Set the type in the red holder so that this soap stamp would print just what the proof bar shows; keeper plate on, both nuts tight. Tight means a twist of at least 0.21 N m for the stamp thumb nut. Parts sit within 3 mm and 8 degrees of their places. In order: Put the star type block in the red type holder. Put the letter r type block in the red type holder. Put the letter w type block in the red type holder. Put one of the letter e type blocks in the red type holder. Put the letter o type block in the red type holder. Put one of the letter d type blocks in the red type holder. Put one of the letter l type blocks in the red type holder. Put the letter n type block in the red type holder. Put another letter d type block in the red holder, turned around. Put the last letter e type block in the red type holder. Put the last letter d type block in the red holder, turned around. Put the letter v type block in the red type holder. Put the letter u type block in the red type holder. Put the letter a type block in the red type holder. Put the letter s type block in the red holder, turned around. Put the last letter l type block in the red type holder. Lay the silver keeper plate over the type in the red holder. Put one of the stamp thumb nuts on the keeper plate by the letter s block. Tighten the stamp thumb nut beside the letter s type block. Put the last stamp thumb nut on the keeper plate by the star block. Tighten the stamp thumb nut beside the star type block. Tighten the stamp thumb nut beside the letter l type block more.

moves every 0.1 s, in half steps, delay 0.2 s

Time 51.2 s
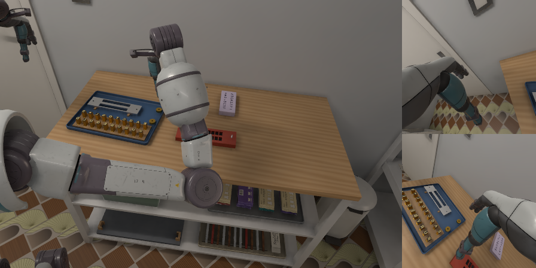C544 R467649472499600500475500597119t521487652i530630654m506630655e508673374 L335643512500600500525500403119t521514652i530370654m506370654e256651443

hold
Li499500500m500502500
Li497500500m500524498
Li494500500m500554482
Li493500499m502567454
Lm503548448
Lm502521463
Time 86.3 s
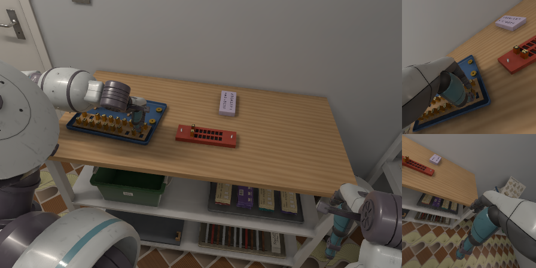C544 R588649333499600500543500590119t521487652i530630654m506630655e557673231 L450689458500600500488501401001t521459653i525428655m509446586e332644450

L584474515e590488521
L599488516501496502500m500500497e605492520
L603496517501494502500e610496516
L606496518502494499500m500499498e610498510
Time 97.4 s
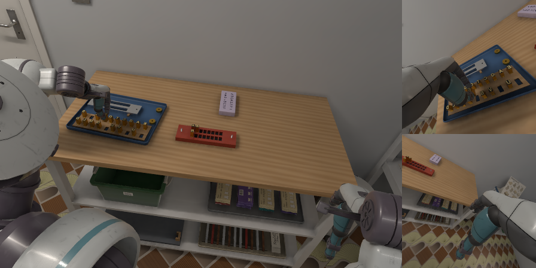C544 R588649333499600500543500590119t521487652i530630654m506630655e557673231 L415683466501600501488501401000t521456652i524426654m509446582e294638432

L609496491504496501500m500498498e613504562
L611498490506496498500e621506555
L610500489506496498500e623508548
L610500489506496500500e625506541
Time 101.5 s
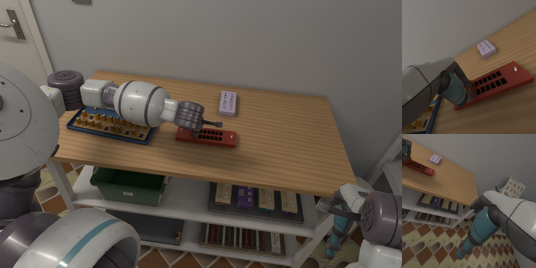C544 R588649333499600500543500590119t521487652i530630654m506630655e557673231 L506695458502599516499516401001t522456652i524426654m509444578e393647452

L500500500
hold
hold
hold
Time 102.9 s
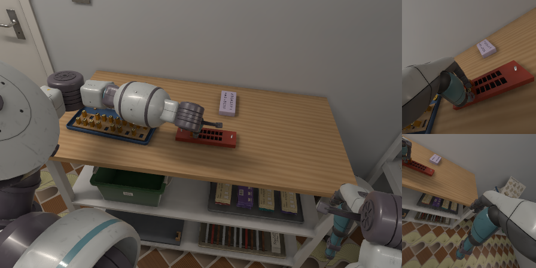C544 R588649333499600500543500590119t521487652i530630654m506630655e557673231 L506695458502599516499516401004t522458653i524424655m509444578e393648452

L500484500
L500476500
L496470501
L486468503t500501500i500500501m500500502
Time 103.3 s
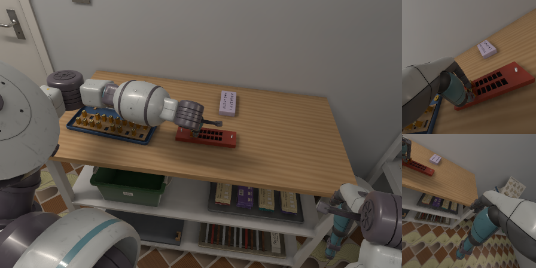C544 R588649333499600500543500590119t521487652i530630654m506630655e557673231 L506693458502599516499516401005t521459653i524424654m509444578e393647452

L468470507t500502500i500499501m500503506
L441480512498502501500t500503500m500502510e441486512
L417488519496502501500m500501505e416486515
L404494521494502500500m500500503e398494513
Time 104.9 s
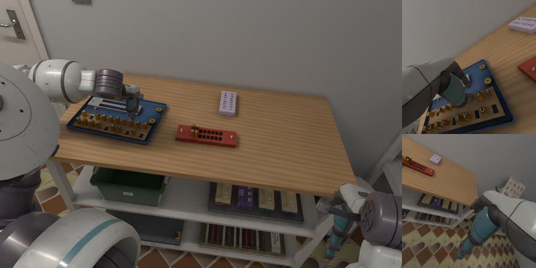C544 R588649333499600500543500590119t521487652i530630654m506630655e557673231 L440686472501600504490504401007t521461653i523422655m508445593e323641448

L405514521496502501500
L423520517
L447528512498500501500
L473528507
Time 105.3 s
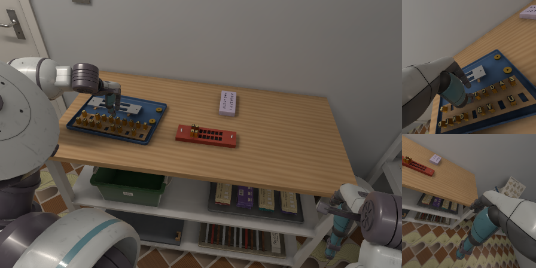C544 R588649333499600500543500590119t521487652i530630654m506630655e557673231 L420688477500600501488501401007t521461653i523422655m508445593e302639438

L491522503
L500512500
hold
hold
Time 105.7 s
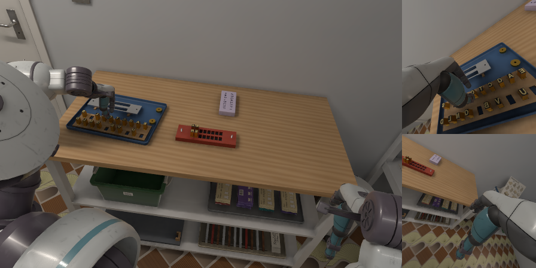C544 R588649333499600500543500590119t521487652i530630654m506630655e557673231 L414693478500600500488500401007t521461653i523422655m508445593e296641433

hold
L500510500t500504501i500497500
L500518500
L500524500t500503500
L502522499
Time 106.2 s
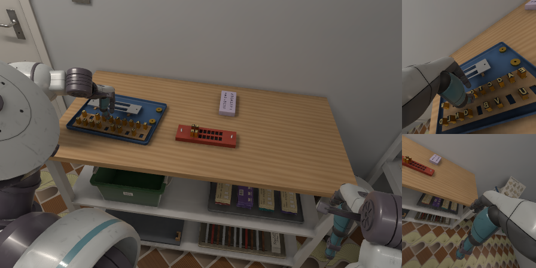C544 R588649333499600500543500590119t521487652i530630654m506630655e557673231 L414694478500600500488500401010t521463653i523421655m508445593e296641433

L500516500
L500506500
hold
hold
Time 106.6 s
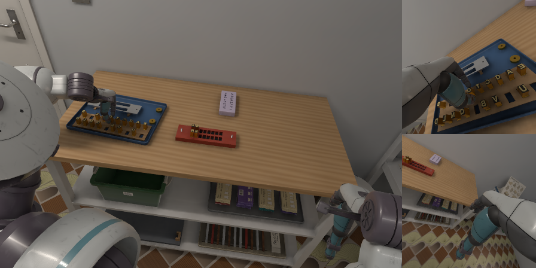C544 R588649333499600500543500590119t521487652i530630654m506630655e557673231 L415698478500600500488500401012t521465653i523419655m508445593e296643433

Lt500497500i500504500
Lt500495500i500505500
Li500505500
Lt500496500i501506500
Lt500497500i501505500
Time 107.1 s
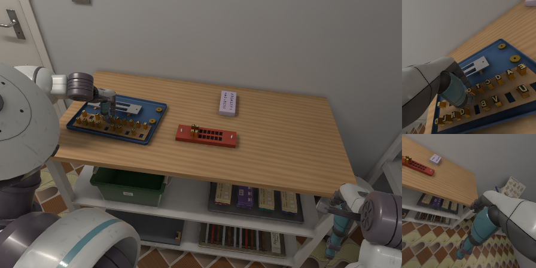C544 R588649333499600500543500590119t521487652i530630654m506630655e557673231 L415698478500600500488500401007t521462653i523423655m508445593e296643433

Lt500497500
Lt500498499i500504498
Lt501491497i501510496m501501497
Lt502485495i503516494m501501496
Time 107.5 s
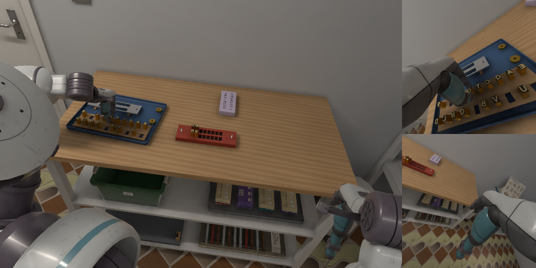C544 R588649333499600500543500590119t521487652i530630654m506630655e557673231 L415698478500600500488500401003t521459653i524426656m508445593e296643433

Lt502483495i503516495
L500496500m500500496
L500492500m500500496
L500486500i502517494m500500496
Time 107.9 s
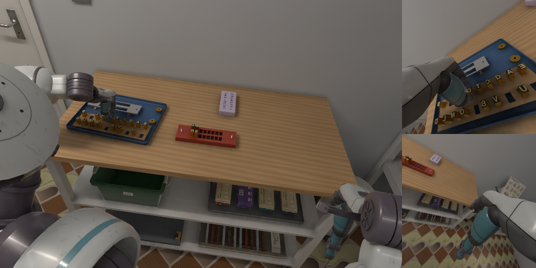C544 R588649333499600500543500590119t521487652i530630654m506630655e557673231 L415698478500600500488500401001t522458653i525428655m509446589e296643433

L500478500m500500496e498486501
L500470500e501482502
L500464500i503516494m500500496
L504460499
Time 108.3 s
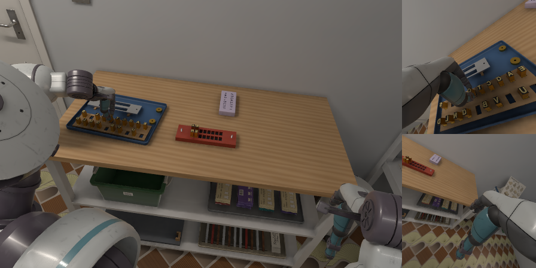C544 R588649333499600500543500590119t521487652i530630654m506630655e557673231 L414694478500600501488501401001t522458653i524428655m509446584e296642433

L508452497m500500496
L528454496
L559462494m500499498
L588476490498498501500e584494553
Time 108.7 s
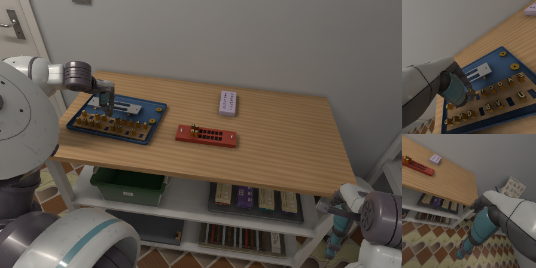C544 R588649333499600500543500590119t521487652i530630654m506630655e557673231 L416686478500600501488501401001t522458653i525428655m509446580e297639434

L604488489498496501500e605496558
L612494488e611500556
L614498487500496500500e620506551
L614498487e617504544
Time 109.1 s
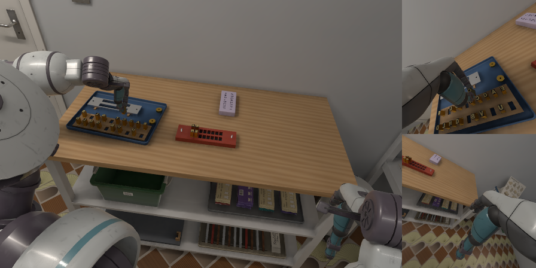C544 R588649333499600500543500590119t521487652i530630654m506630655e557673231 L434681476500600500490500401001t522458653i525428655m509445579e312638443

L614498487500496500500e619502537
L614500485e621502530
L614500485502496499500e621502523
L614500487502496499500e620500517
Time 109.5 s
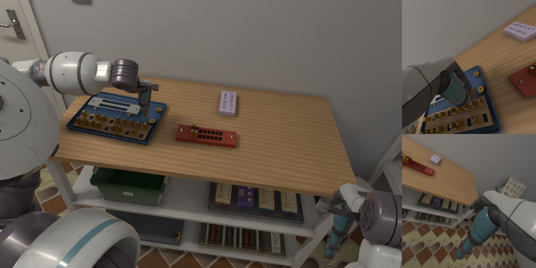C544 R588649333499600500543500590119t521487652i530630654m506630655e557673231 L457681473500600499492499400001t522458653i525428655m509445579e336639452

L614500487502496499500e618500511
L614498487e618498505
L612500486502498499500e618496499
L610500487502496499500e612498492
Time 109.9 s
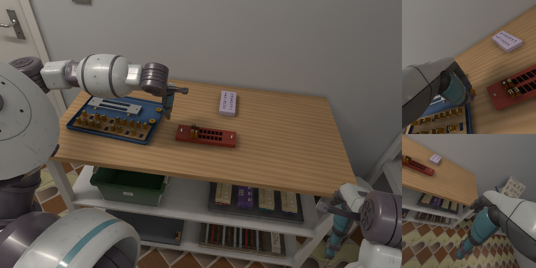C544 R588649333499600500543500590119t521487652i530630654m506630655e557673231 L480681470500600499495499400001t522458653i525428655m509445579e361639456

L604504489e606500488
L592508489e588504486
L574512493e569506486
L551516495501498497500e549504489
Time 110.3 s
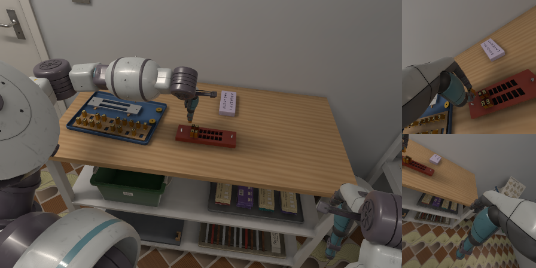C544 R588649333499600500543500590119t521487652i530630654m506630655e557673231 L502682468499600500497500400001t522458653i525428655m509445579e385638454

L525518498e523508494
L508516499
hold
hold
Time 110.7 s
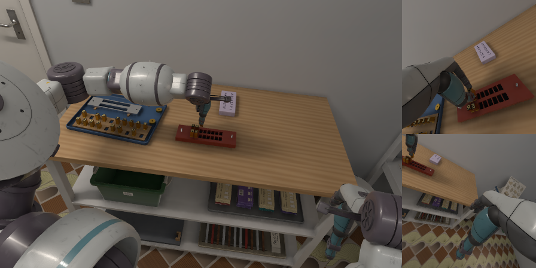C544 R588649333499600500543500590119t521487652i530630654m506630655e557673231 L512685466500600500498500400001t522458653i525428655m509445579e396639452

hold
hold
L500502500
L499506503
L497510503500498500500
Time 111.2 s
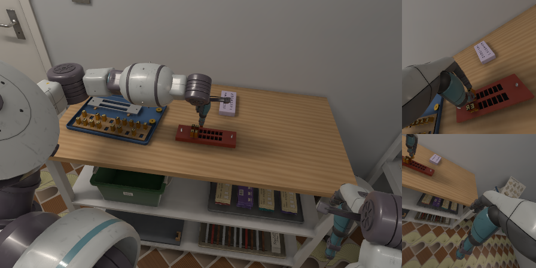C544 R588649333499600500543500590119t521487652i530630654m506630655e557673231 L512686466500600500498500400001t522458653i525428655m509445579e396640452

L497510503
L500512500t503484495m500499500
L500512500
L500512500
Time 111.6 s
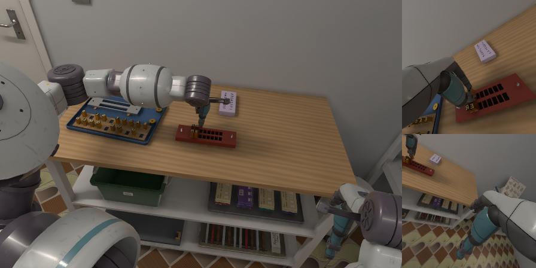C544 R588649333499600500543500590119t521487652i530630654m506630655e557673231 L511687467500600500499500400001t522458653i525428655m509445579e395641452

L500510500
L500510500
L500510500
L500510500
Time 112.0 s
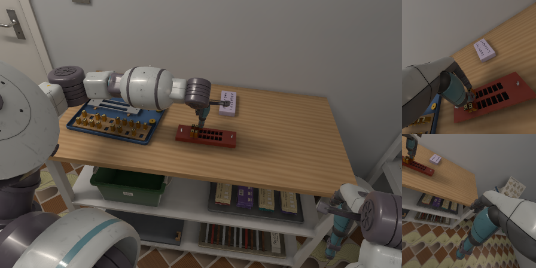C544 R588649333499600500543500590119t521487652i530630654m506630655e557673231 L511690467500600500499500400002t522458653i525428655m509444579e395642452

L500512500
L500512500
L500510500
L500510500
